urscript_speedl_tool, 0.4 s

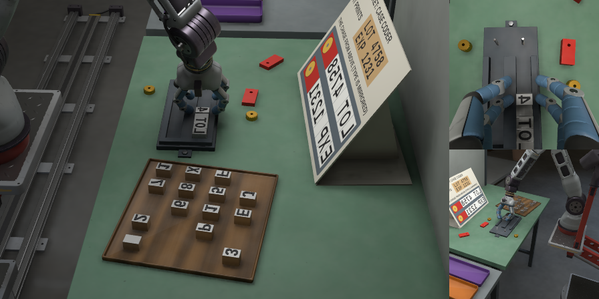R -53 882 1338, 3 91 42, 100 -1 -5, 38, tips 18 -27 147, 18 27 147, -18 28 147, -18 -26 146. Camera 927, 0 60 80, 100 1 0

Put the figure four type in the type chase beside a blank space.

speedl(in_tool([0.011, -0.003, -0.042, 0.00, 0.00, 0.01]), a=5)
rq_move(176)
set_thumb([0.000, 0.000, 0.000])
set_index([0.000, 0.000, 0.000])
set_middle([0.000, 0.000, 0.000])
set_ring([0.000, 0.000, 0.000])
